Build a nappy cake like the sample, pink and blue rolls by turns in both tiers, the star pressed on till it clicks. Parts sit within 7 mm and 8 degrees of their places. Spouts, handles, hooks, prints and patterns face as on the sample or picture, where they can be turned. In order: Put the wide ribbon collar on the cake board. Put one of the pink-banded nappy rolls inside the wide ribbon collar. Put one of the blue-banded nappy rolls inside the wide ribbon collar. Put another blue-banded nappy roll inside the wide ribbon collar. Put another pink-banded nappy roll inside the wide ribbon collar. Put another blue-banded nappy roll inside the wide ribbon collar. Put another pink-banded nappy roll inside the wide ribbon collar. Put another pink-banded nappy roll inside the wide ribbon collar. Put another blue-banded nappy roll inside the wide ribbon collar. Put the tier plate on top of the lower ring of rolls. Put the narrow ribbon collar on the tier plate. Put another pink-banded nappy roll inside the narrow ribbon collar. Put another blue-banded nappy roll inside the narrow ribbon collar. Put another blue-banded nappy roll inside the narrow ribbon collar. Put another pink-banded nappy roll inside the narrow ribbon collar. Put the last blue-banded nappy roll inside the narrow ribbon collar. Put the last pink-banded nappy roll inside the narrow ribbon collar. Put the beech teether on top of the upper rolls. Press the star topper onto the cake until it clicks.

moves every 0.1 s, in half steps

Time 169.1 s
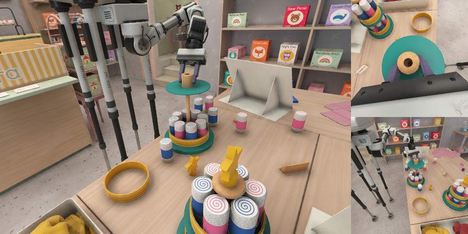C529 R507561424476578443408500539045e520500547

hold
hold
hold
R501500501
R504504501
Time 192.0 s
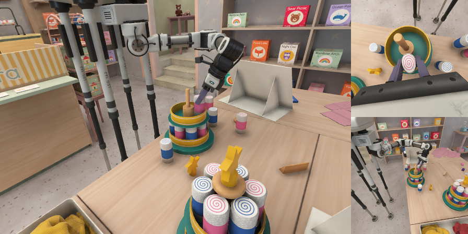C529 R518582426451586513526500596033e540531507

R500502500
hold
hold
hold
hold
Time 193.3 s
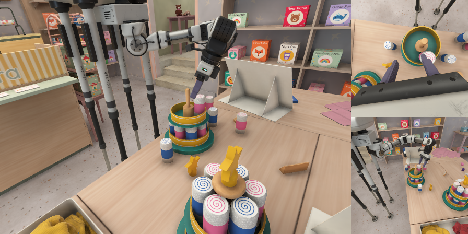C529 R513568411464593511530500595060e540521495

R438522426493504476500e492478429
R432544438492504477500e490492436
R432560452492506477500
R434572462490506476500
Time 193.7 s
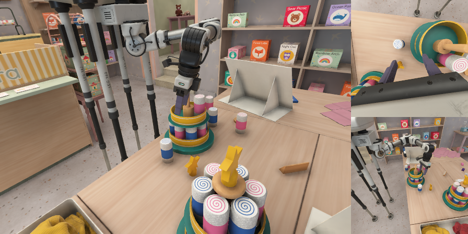C529 R499578398481598508534499594066e538518481

R436578467490506476500
R441580472490506479500
R451578479492506480500
R462572484492504483500
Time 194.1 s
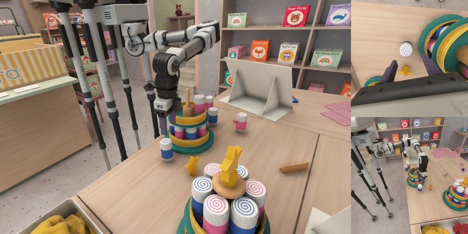C529 R487595393497600502538499593066e535520469

R475556491
R487540496497500497500
R496520499
hold
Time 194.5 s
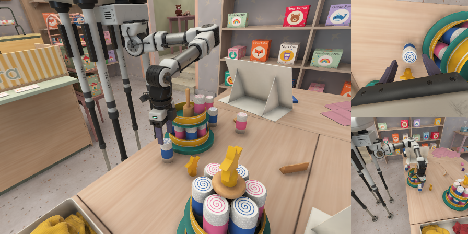C529 R485602392500600500538500593066e534524465

hold
R500516500
R501532501
R501542501
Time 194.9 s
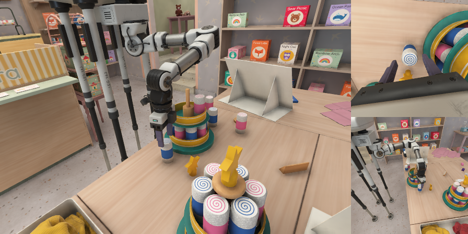C529 R485606392499600500538500593066e534525465

R500540500
R500532500
R500522500500502500465
R500512500
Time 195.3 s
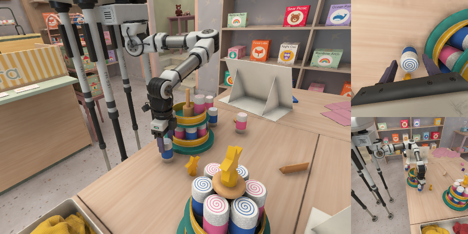C529 R485612392499600500539500592066e534529464

hold
R500502500
hold
hold
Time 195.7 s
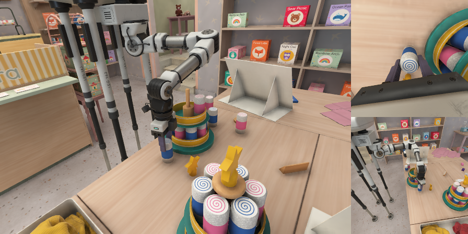C529 R485612392499600500539500592041e533529464

hold
hold
hold
hold
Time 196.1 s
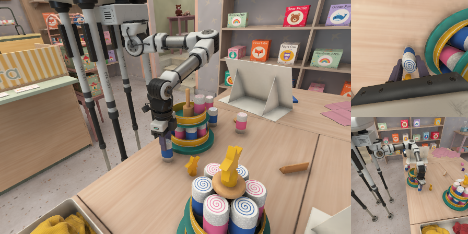C529 R485612392499600500539500592034e533529464

R500482500500494500500
R501466501500488500496
R504454501501480499500
R506452503500470500500
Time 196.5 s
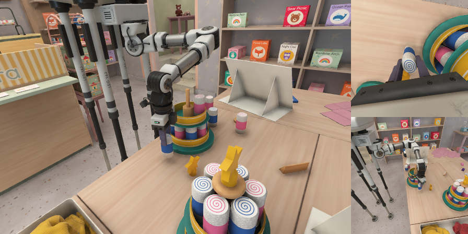C529 R485605392500600501529499596034e534526465

R507450504500464500500
R510450507500462500500
R513452507500462500500
R516452507500462500500
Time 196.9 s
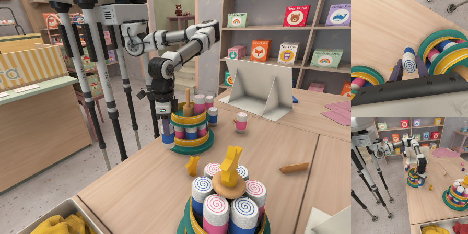C529 R487595394500600500501500600033e534520468

R514452509500464500500
R514452509500464500500
R516454507500464500500e504480521
R517454509500462500500
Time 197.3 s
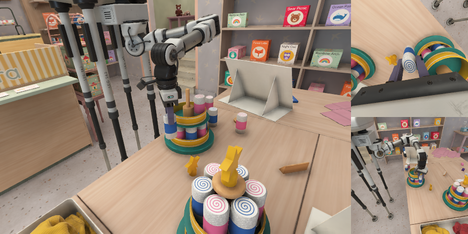C529 R491585396500600500475500597033e535515472

R517454509500462500500
R516454510500464500500
R518454510500464500500
R517454509500462500500
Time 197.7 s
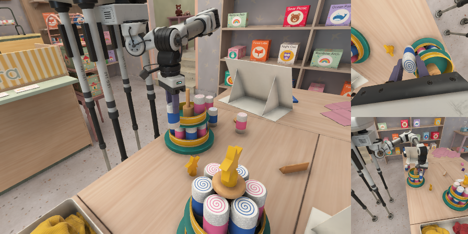C529 R494575398500600500449500586033e535509477

R517454511501462501500
R517454511501464501500
R521456516500464500500
R521460518500462500500
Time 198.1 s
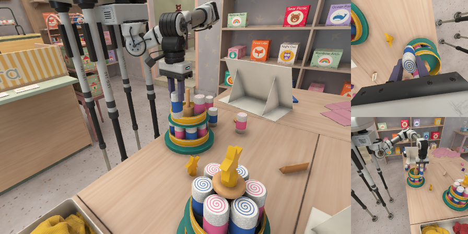C529 R498566400500600500428500569033e535503481

R525466526500462500500
R527470530500464500500
R530476533500464500500e504498541
R531478534500462500500e508516537
